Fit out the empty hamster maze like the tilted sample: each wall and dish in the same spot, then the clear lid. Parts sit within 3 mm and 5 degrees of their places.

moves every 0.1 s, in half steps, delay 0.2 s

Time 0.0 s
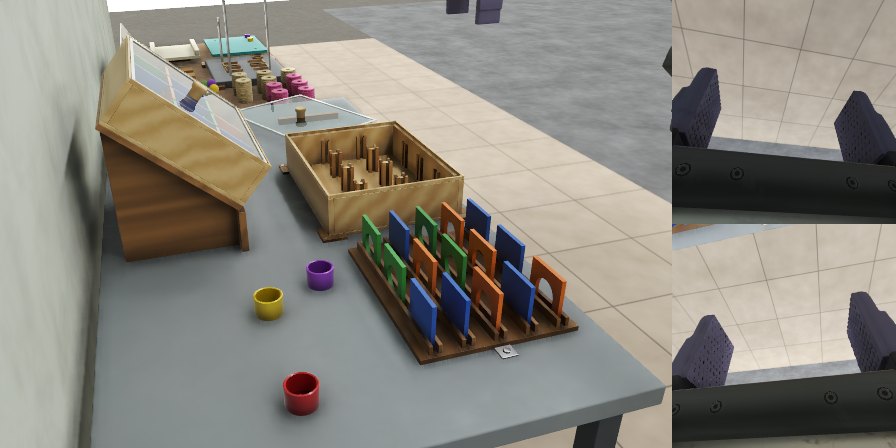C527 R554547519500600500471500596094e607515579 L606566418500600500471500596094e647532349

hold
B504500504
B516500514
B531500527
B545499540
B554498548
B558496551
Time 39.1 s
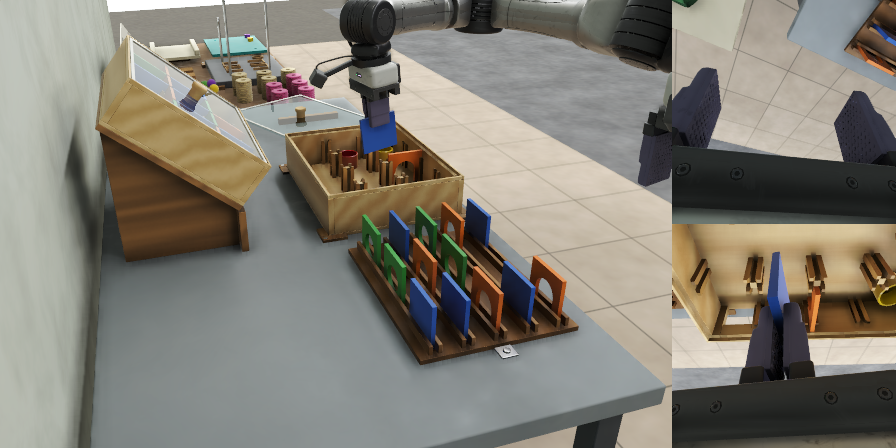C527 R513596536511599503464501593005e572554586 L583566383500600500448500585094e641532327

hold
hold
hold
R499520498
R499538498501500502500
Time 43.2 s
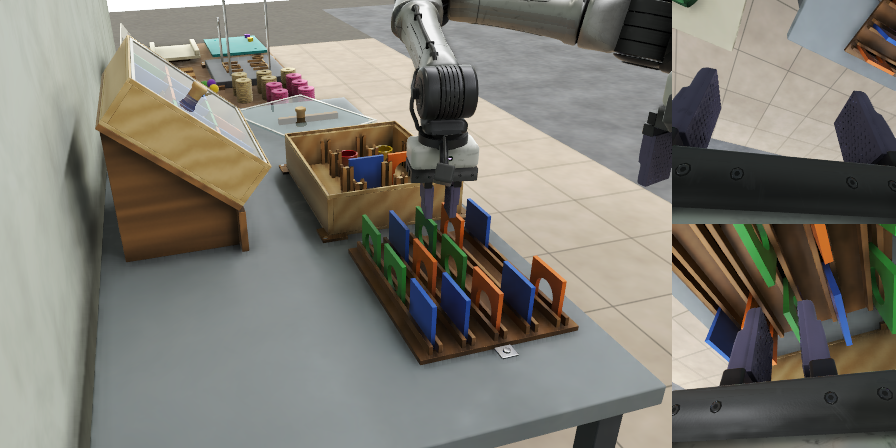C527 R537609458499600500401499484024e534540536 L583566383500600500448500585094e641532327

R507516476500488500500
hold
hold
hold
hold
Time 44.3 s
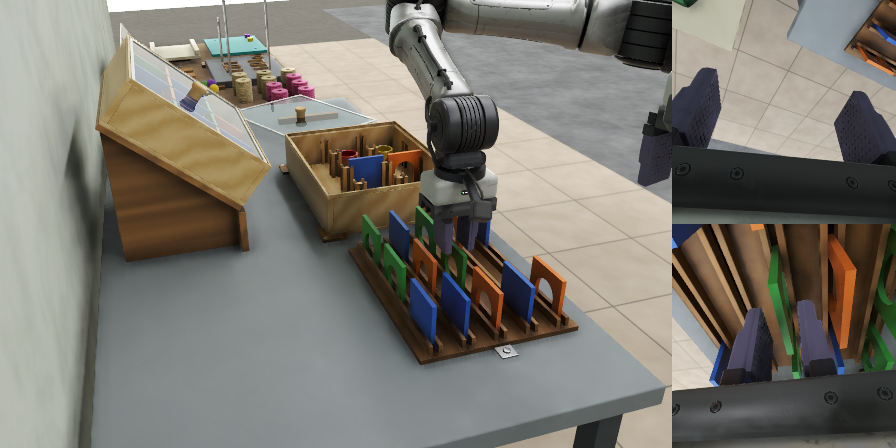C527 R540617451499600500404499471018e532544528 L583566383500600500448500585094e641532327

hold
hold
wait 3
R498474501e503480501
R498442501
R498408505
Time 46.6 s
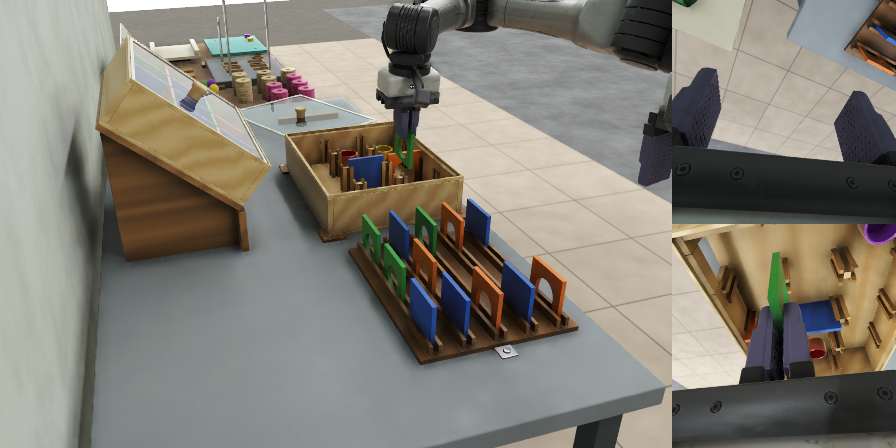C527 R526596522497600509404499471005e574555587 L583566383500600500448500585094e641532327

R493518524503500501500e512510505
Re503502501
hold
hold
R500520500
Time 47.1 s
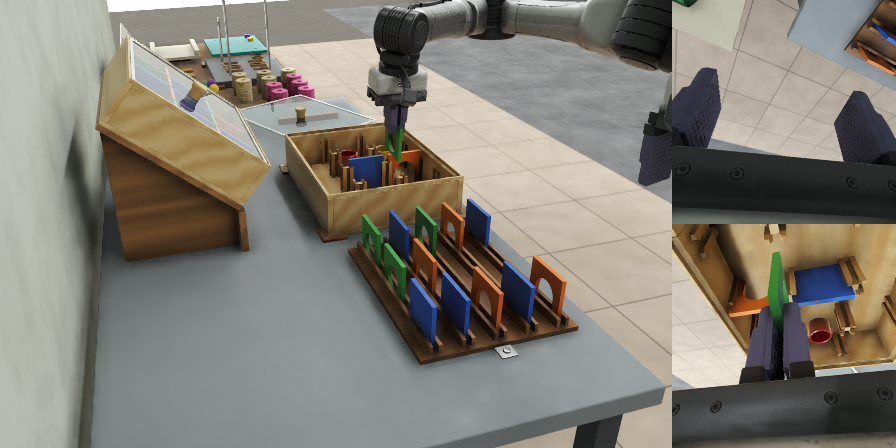C527 R524599533496599511404500471005e578558590 L583566383500600500448500585094e641532327

R500538500
R502538499
R502528499
R501518497
R501512497497500499500
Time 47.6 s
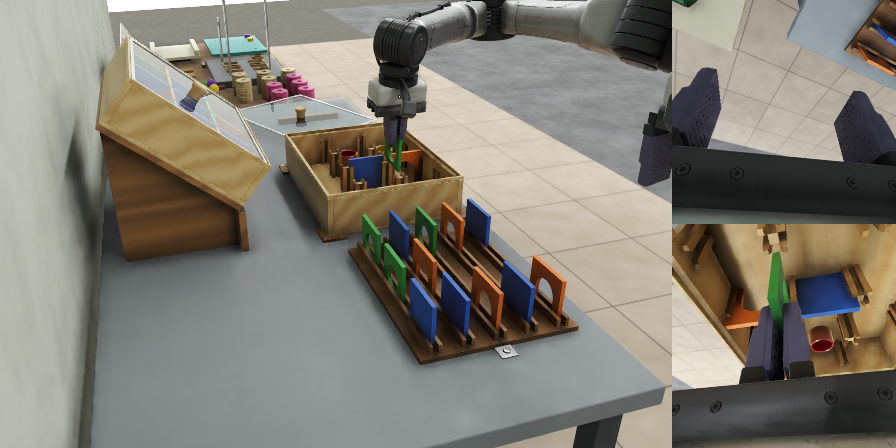C527 R524605532496599511404500471005e578558590 L583566383500600500448500585094e641532327

R500512500489500497500
R498518505484500495500
R498530505484500495500
R498540505489500497500
R499542503
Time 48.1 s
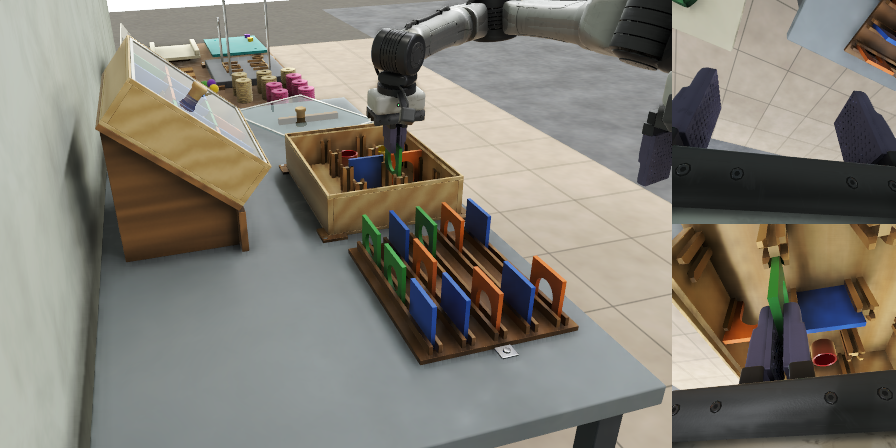C527 R524610533499600503404500471005e580559591 L583566383500600500448500585094e641532327

R499538503498500501510e499506498
R500526500500500500509
R500514500
hold
hold
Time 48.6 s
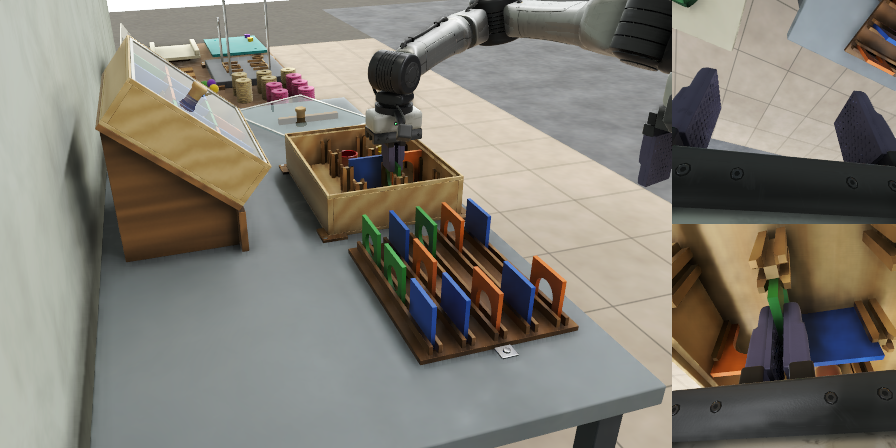C527 R524619533500600500404500471005e580559591 L583566383500600500448500585094e641532327

hold
hold
R500500500
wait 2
R502472495
R505446484500500500510
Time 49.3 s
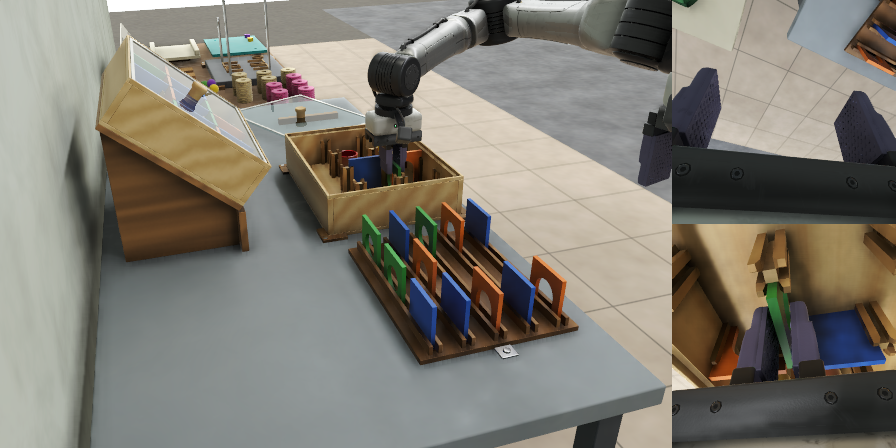C527 R524619533500600500404500471014e580559591 L583566383500600500448500585094e641532327

R511444449
R519458413
R522478388
R524492380
R526500379e415458430
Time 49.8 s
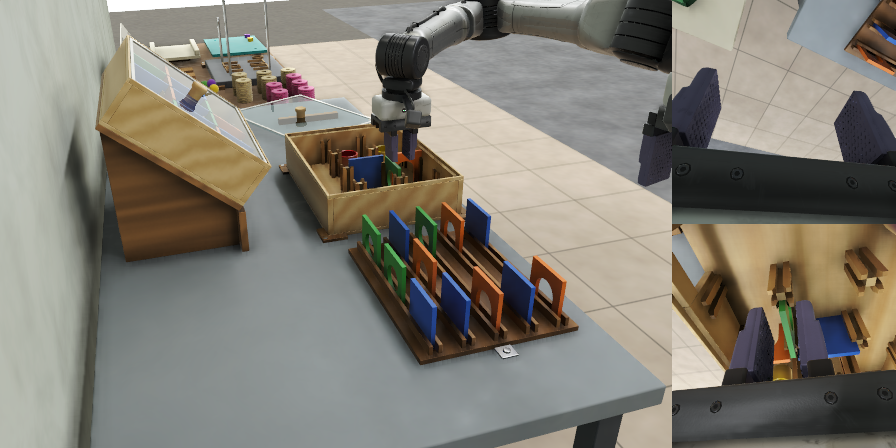C527 R527608517500600500404500471024e571554586 L583566383500600500448500585094e641532327

R527500381e413454422
R526498379e414452408
R526500379e419458400
R526500379e425462390
R526500379
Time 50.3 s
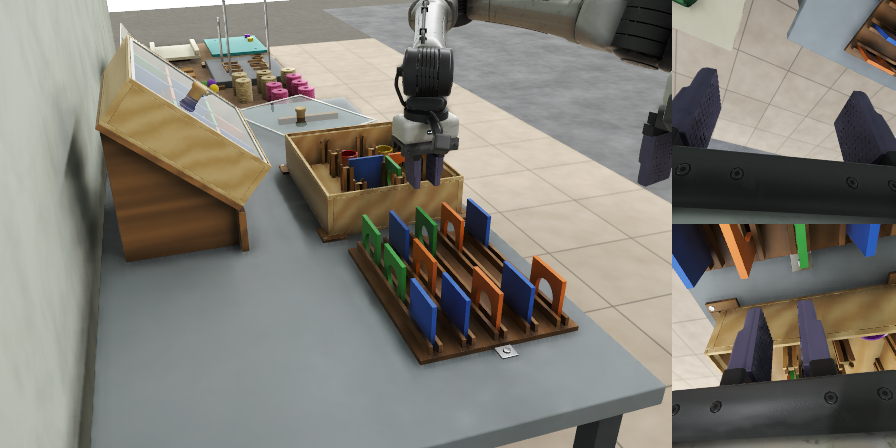C527 R534608485500600501404500471024e548543563 L583566383500600500448500585094e641532327

R525500378
R525500378
R526500379e461484373
R527500381e472486372
R526500379e481494372
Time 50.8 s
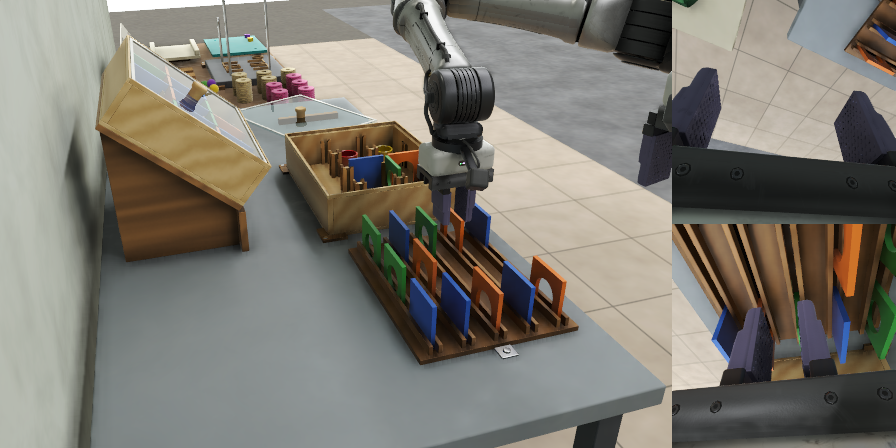C527 R540608456500600500404500471024e535538537 L583566383500600500448500585094e641532327

R525500387e490500383
R519510413e497504409
R512520446
R504518478
hold
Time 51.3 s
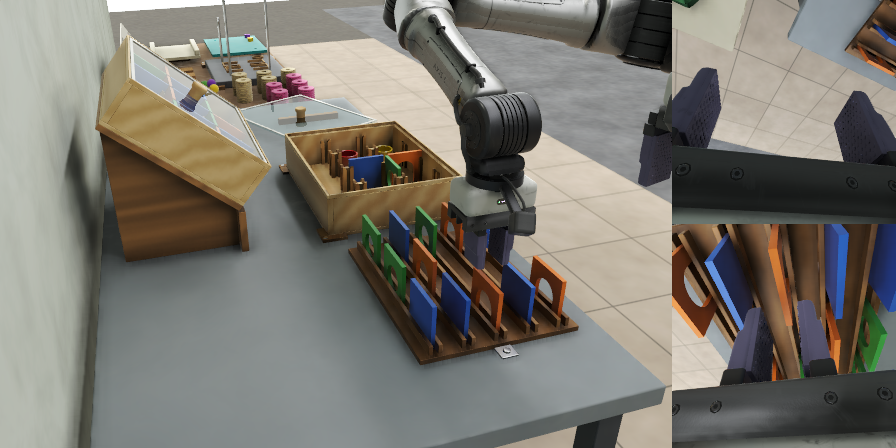C527 R547610427500600500404500471024e530537503 L583566383500600500448500585094e641532327

hold
hold
hold
R500520500
R500538500500500500476
R501540502
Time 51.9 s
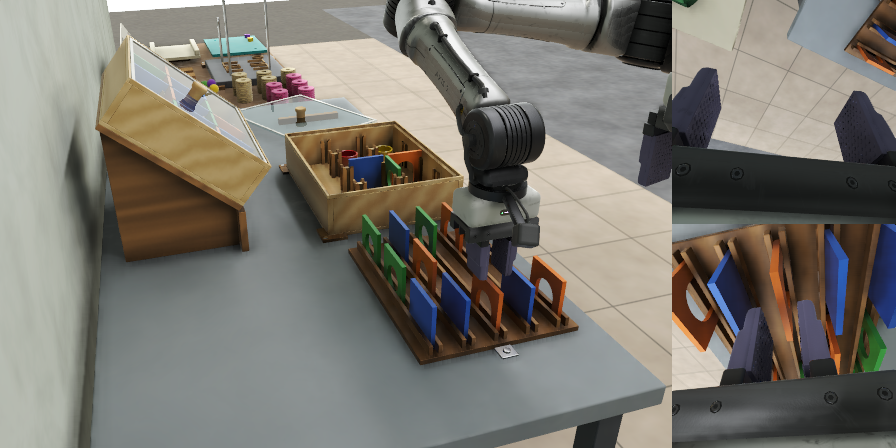C527 R547612427500600500404500471024e530538502 L583566383500600500448500585094e641532327

R500528500
R500514500
hold
hold
hold
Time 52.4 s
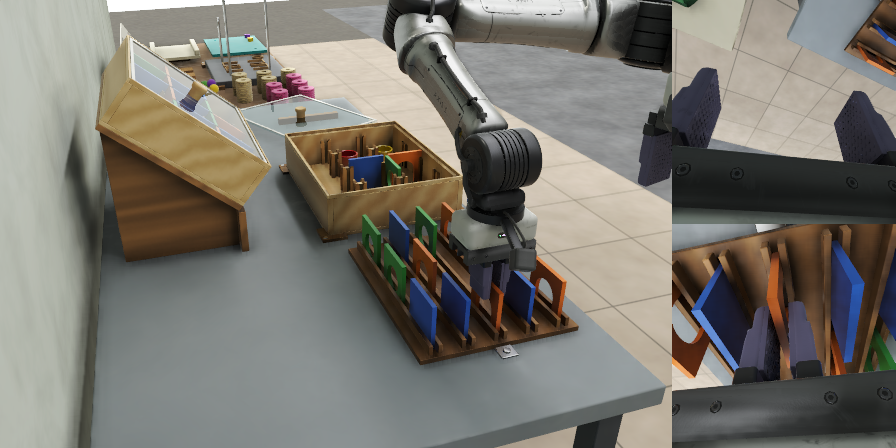C527 R547619427500600500404500471005e530542501 L583566383500600500448500585094e641532327

hold
hold
R500470500
R498436501
R495406507e507442526
R492396523
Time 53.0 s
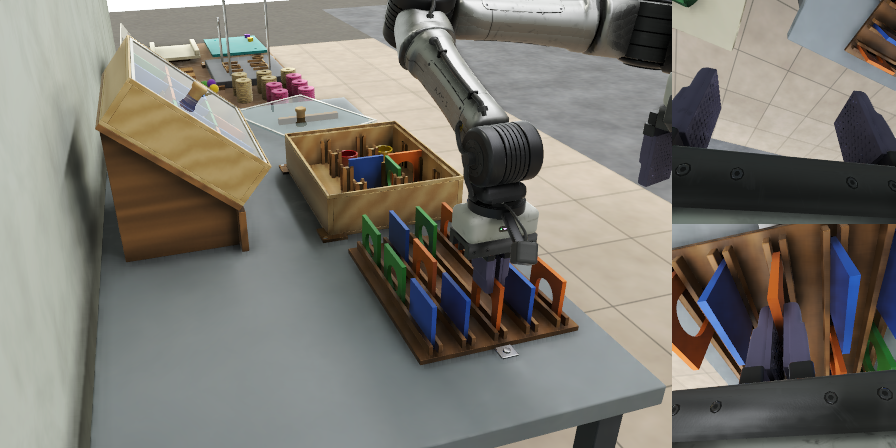C527 R547612427500600500404500471005e530539502 L583566383500600500448500585094e641532327

R477418558
R462456595503500501500
R455486615504500500500e513498618
R454498618505500502500e519506617
R454500618505500502500e526514613
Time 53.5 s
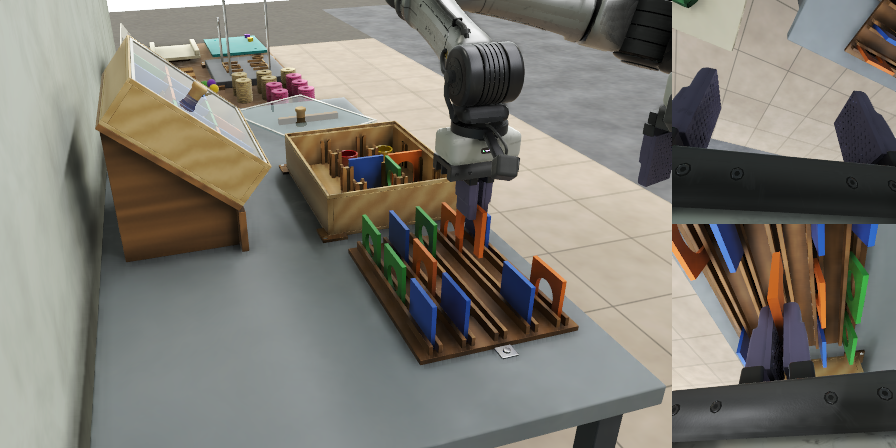C527 R540595445500600501404500471005e533531524 L583566383500600500448500585094e641532327

R452502619e535520615
R452502621504500500500e541524610
R452502621505500502500e546526602
R452500619
R452502619505500502500
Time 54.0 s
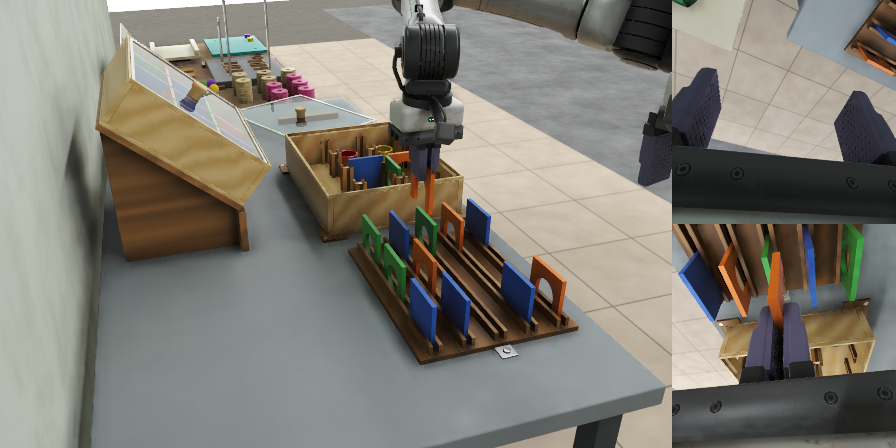C527 R527595476499600504404500471005e543536553 L583566383500600500448500585094e641532326

R452502619
R451500617
R450500618504502503500
R451502620505500502500
R451502620505500502500
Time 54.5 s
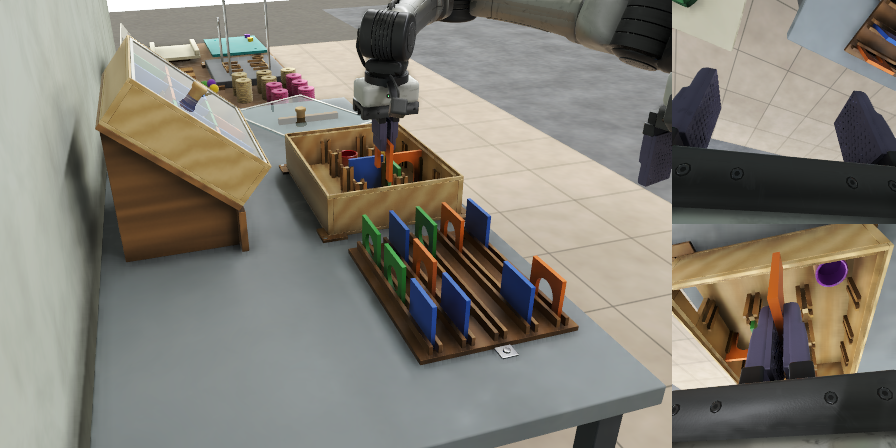C527 R516595504498600506404500471005e555544571 L583566383500600500448500585094e641532327

R452500619505500502500
R451500617505500502500
R452502614
R463512588504500503500
R477522555
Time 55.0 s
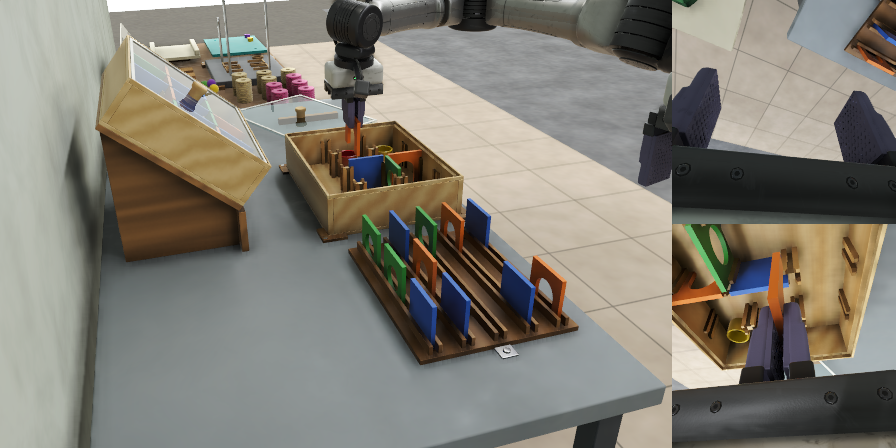C527 R502596539498599510404500471005e568552584 L583566383500600500448500585094e641532327

R488518524
hold
hold
hold
R499506498
R498514496
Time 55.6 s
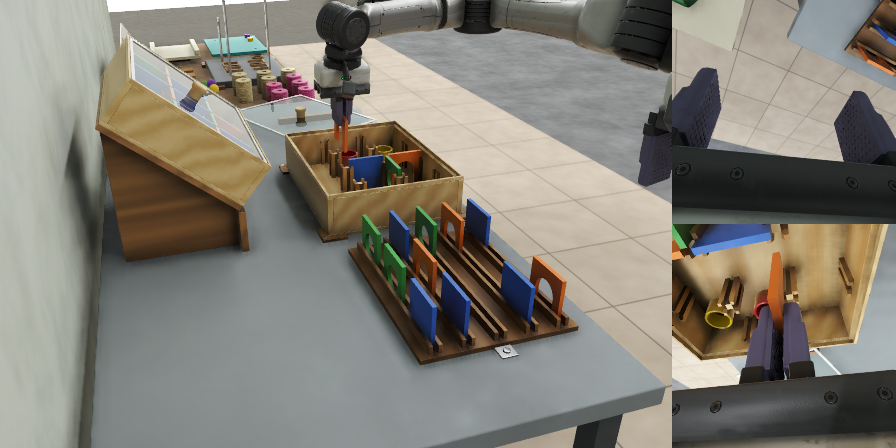C527 R499599546496599511404500471005e570553585 L583566383500600500448500585094e641532327

R498524496
R499530498
R500528500
R500524500
R501518497
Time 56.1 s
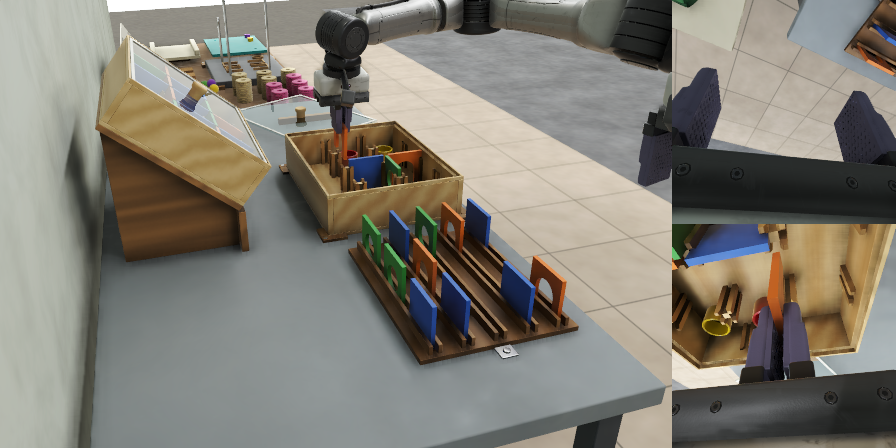C527 R499604546496599511404500471005e569553584 L583566383500600500448500585094e641532327

R501512497497500499500
R500512500491500496500
R498518505484500495500
R498532505485500497500
R500540504489500497500
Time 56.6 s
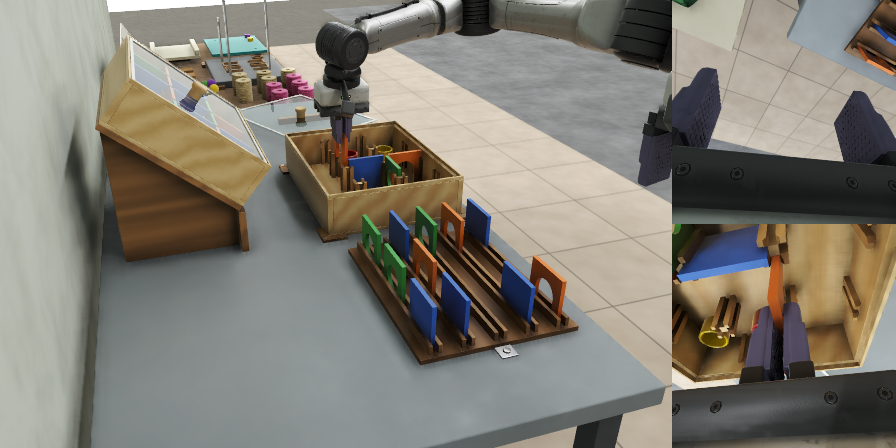C527 R499609546498600507404500471005e570553585 L583566383500600500448500585094e641532327

R499542503495500498500
R498538501497500499510
R500526500500500500509
R500514500
hold
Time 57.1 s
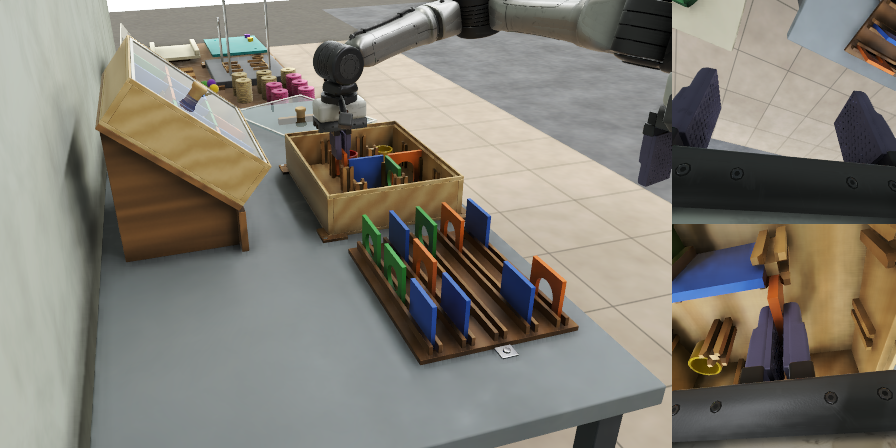C527 R499619547501600500404500471005e569554584 L583566383500600500448500585094e641532327

hold
R501500502
hold
hold
hold
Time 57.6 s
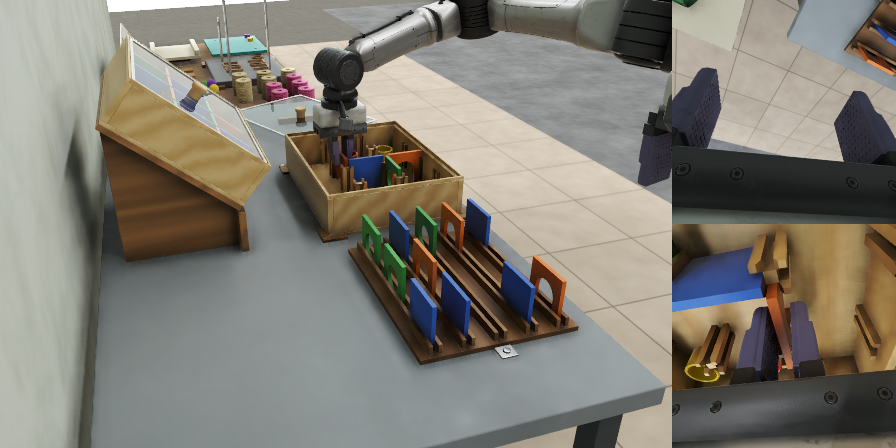C527 R499620547500600500404500471014e569554584 L583566383500600500448500585094e641532327

hold
R501470493
R505442479500500500510
R516442441
R529462405
R536482381500500500500
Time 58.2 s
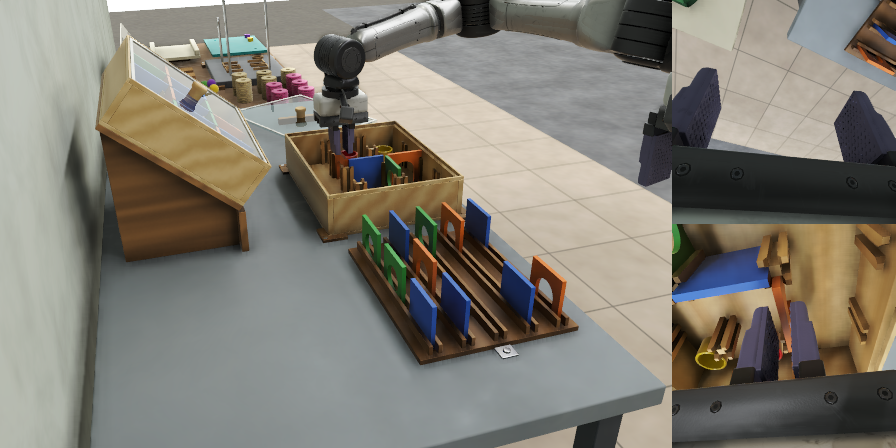C527 R500612544500600500404500472014e569554584 L583566383500600500448500585094e641532327

R538494373
R537500374e449478455 Le500500500
R537500374
R537498374
R538500373
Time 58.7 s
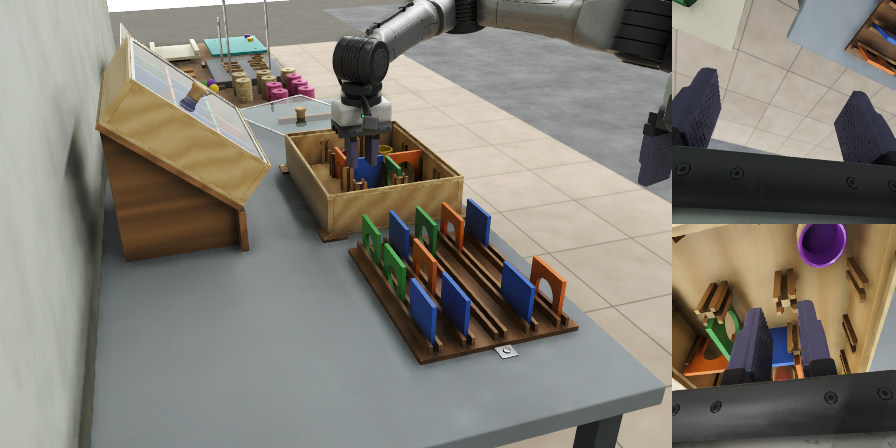C527 R510608509500600500404500472024e557549574 L583566383500600500448500585094e641531327

R539500375e439476419
R538500375e439472408
R538500375
R537500374
R538500375
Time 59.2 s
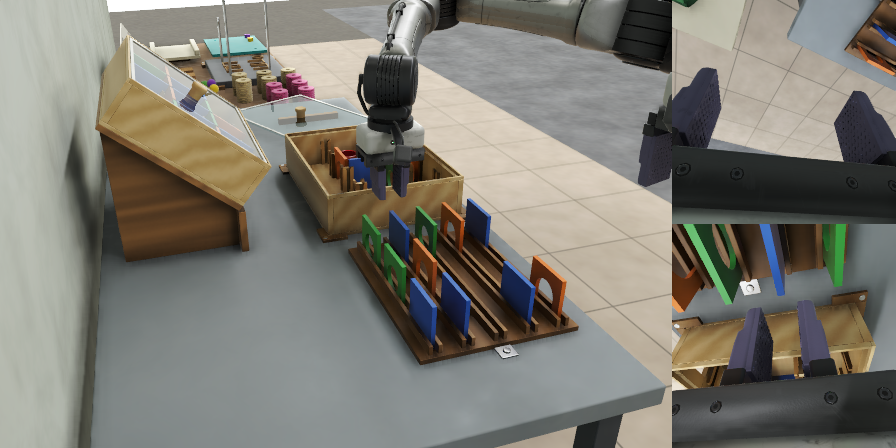C527 R520608475500600500404500472024e541543552 L583566383500600500448500585094e641532327

R536502381e462488391
R530512407
R518520440
R508516473
hold
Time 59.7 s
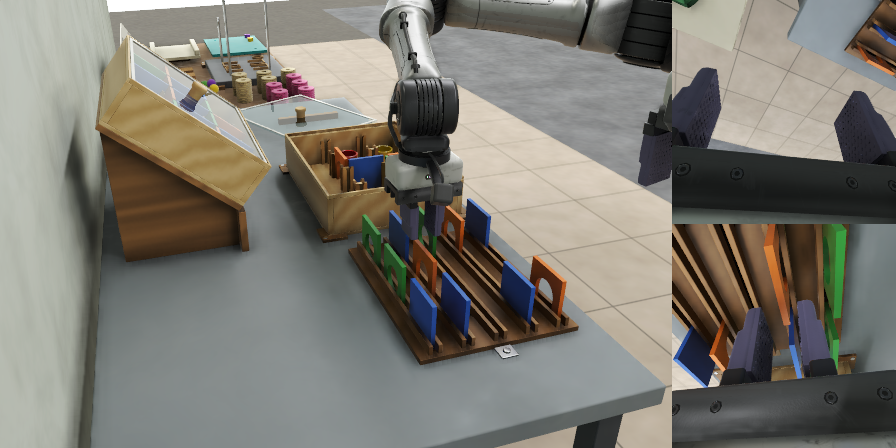C527 R528611448500600500404500472024e532541527 L583566383500600500448500585094e641531327

hold
hold
R500520500
R501538502500500500476
R501540502
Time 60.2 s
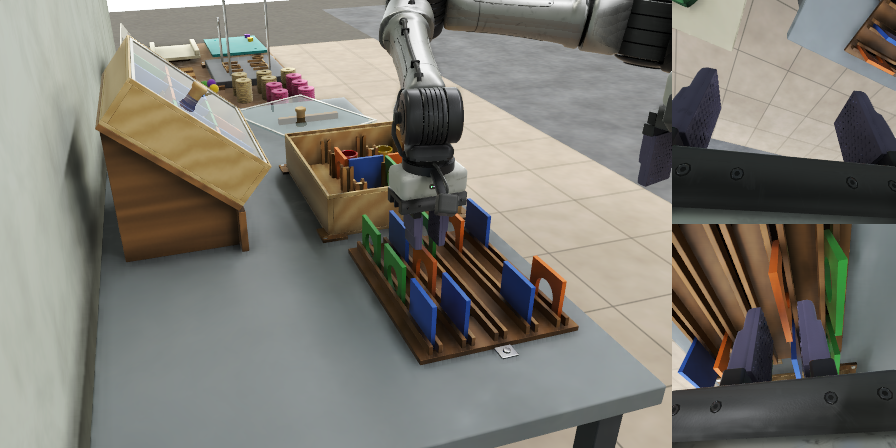C527 R528613447500600500404500472024e531543525 L583566383500600500448500585094e641531327

R500528500
R500514500
hold
hold
hold
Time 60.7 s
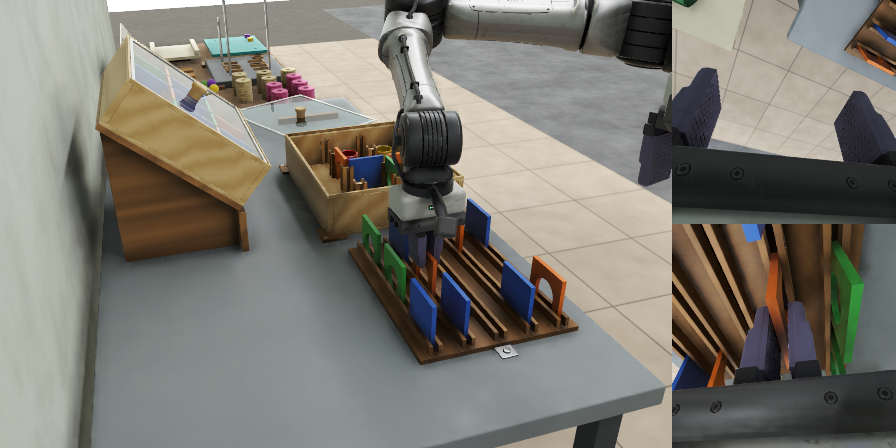C527 R529619447500600500404500472006e531546525 L583566383500600500448500585094e641531327

hold
hold
R500472500
R500440500e505466509
R497410506e509452516
R493398517e512454527
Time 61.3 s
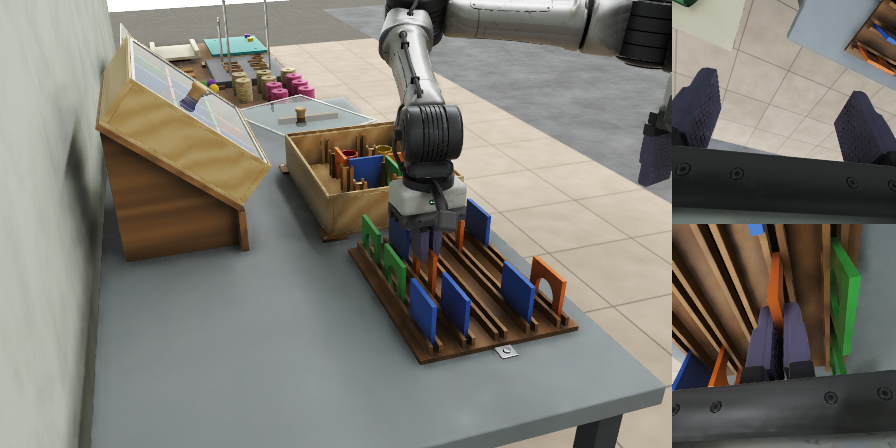C527 R529613448500600500404500472005e531543526 L583566383500600500448500585094e641532327

R483418552503500501500e520466558
R475450588505500502500
R469480612
R466494618505500502500
R464500619507500501500
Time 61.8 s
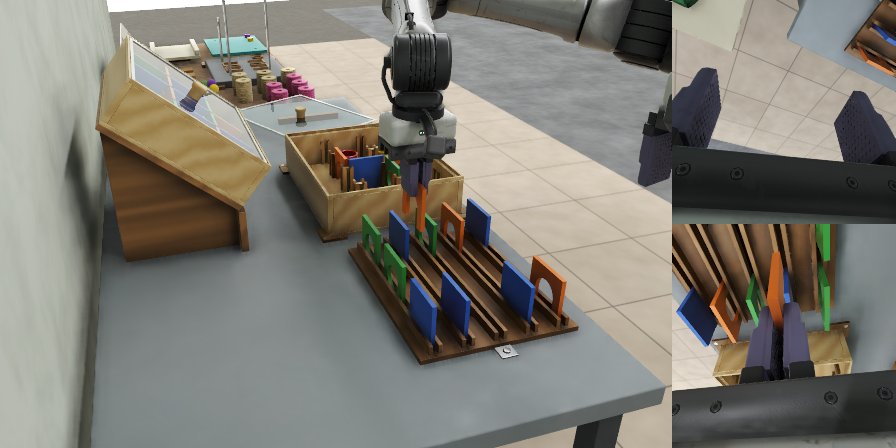C527 R524595464499600502404500472005e537537543 L583566383500600500448500585094e641532327

R465500616507500501500e546516586
R465502616505500502500e549516578
R465502616505500502500
R465500616505500502500
R465500616505500502500
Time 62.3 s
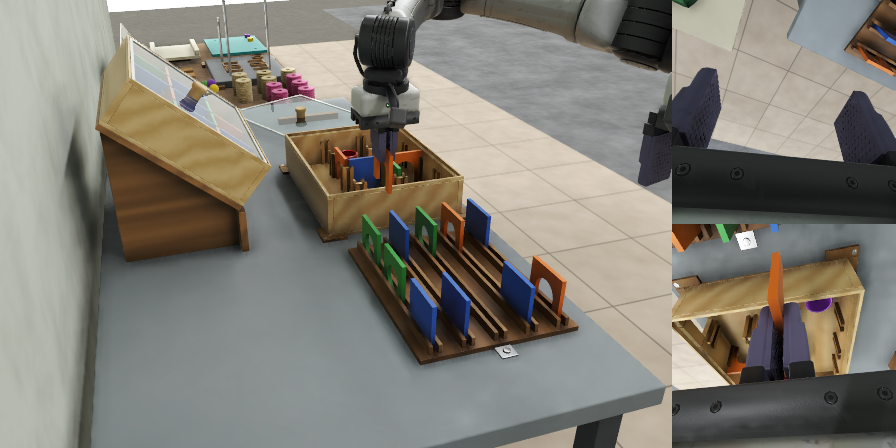C527 R515596492498600506404500471005e547541562 L583566383500600500448500585094e641532327

R463500617506500503500
R466502609506500503500
R475512584
R483522552503500501500
R492518523
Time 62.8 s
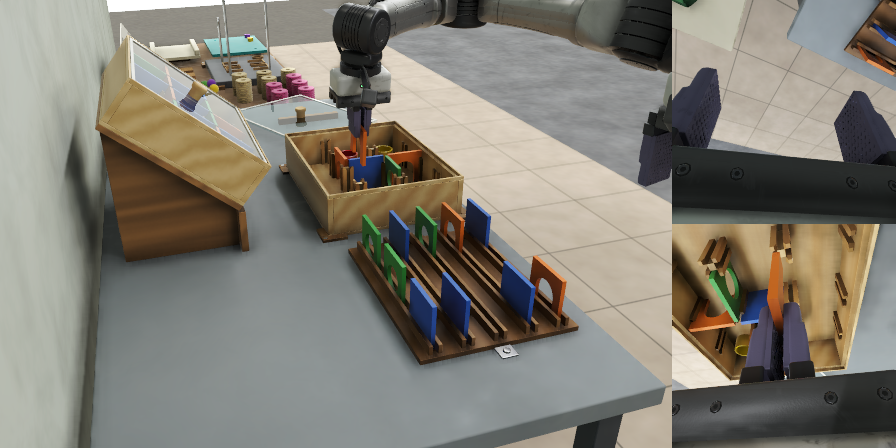C527 R506597524497599511404500471005e563549579 L583566383500600500448500585094e641532327

hold
hold
R500500500
R500504500
R499522498
R499538498
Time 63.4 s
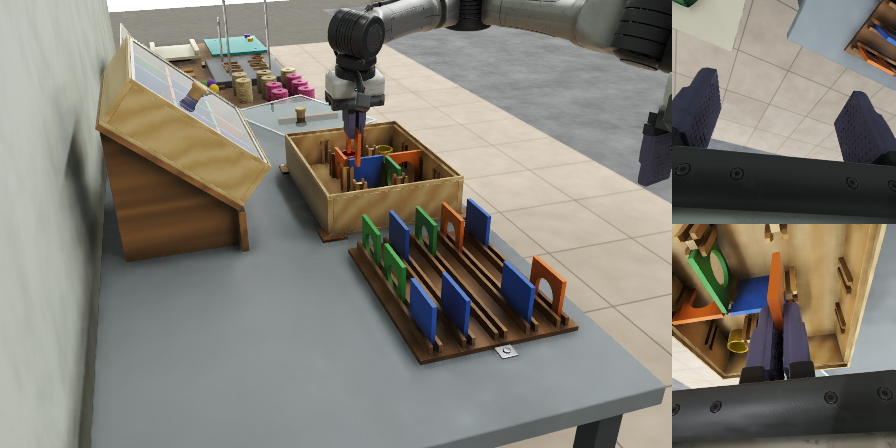C527 R505599527496599511404500471005e564550580 L583566383500600500448500585094e641532327

R501538497
R502528499
R501518497
R501512497497500499500
R500512500492500498500
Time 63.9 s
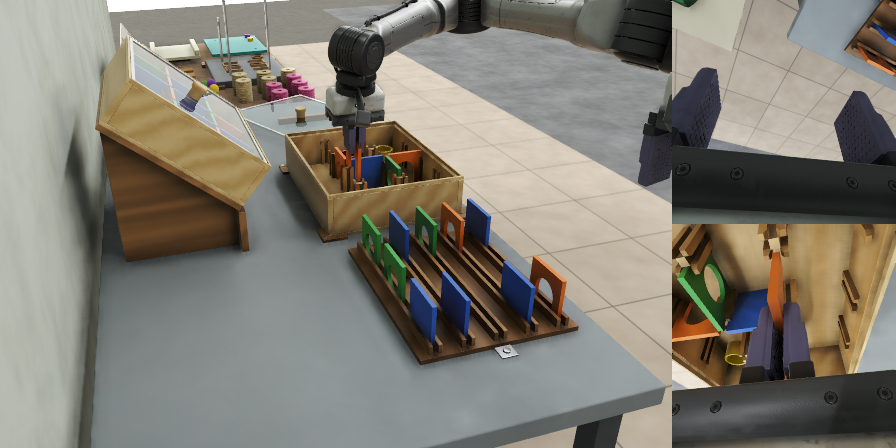C527 R505607527497599511404500471005e563551580 L583566383500600500448500585094e641532327

R497518504484500495500
R498530505484500495500
R500540504489500497500
R499542503495500498500
R499540503497500499510
